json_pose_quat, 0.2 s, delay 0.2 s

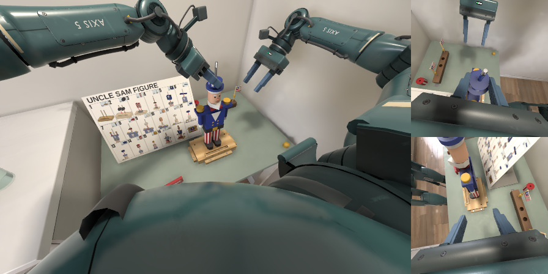R 440 -430 284, 4 56 -83, 100 -7 1, 59. L 432 -251 354, -12 -69 -71, -99 17 0, 39. Base. Head -29 52. Camera 95 -36 574, 54 -30 -78, -48 -88 0
{"right": {"position": [0.440, -0.430, 0.284], "rotation": [0.199, -0.698, -0.653, -0.218], "gripper": 0.059}, "left": {"position": [0.432, -0.251, 0.354], "rotation": [0.290, 0.594, -0.708, 0.246], "gripper": 0.039}, "base": [0.000, 0.000, 0.000], "head": [-0.500, 0.901]}

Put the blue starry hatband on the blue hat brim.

{"left": {"position": [0.432, -0.251, 0.352], "rotation": [0.294, 0.594, -0.707, 0.248], "gripper": 0.029}}
